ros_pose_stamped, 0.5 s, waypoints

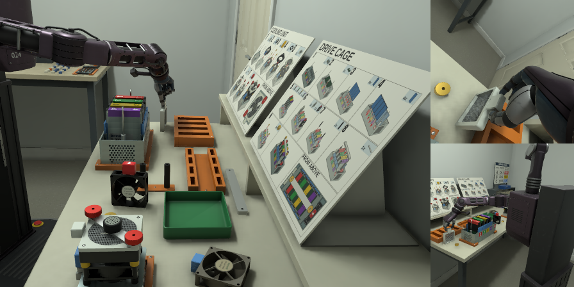R 528 193 102, 17 4 -98, -25 97 0, 20, tips 12 17 104, 12 61 105, 6 37 62, -8 34 55, -18 33 50. Base. Camera 994 -1005 458, -20 91 -37, 97 24 6
pose: {position: {x: 0.5279, y: 0.1927, z: 0.1020}, orientation: {x: -0.127, y: 0.988, z: 0.010, w: 0.087}}
gripper: {position: 0.0195}
thumb: {thumb_x: 0.0123, thumb_y: 0.0171, thumb_z: 0.1041}
index: {index_x: 0.0125, index_y: 0.0614, index_z: 0.1051}
middle: {middle_x: 0.0056, middle_y: 0.0370, middle_z: 0.0621}
ring: {ring_x: -0.0081, ring_y: 0.0340, ring_z: 0.0554}
little: {little_x: -0.0177, little_y: 0.0333, little_z: 0.0495}
base: {forward: 0.0000, left: 0.0000, turn_left: 0.000}

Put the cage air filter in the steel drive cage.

pose: {position: {x: 0.5276, y: 0.1926, z: 0.0991}, orientation: {x: -0.127, y: 0.988, z: 0.010, w: 0.088}}
gripper: {position: 0.0000}
thumb: {thumb_x: 0.0132, thumb_y: 0.0256, thumb_z: 0.1033}
index: {index_x: 0.0134, index_y: 0.0508, index_z: 0.1035}
middle: {middle_x: 0.0056, middle_y: 0.0370, middle_z: 0.0601}
ring: {ring_x: -0.0081, ring_y: 0.0340, ring_z: 0.0534}
little: {little_x: -0.0179, little_y: 0.0333, little_z: 0.0493}
base: {forward: 0.0001, left: 0.0000, turn_left: 0.000}
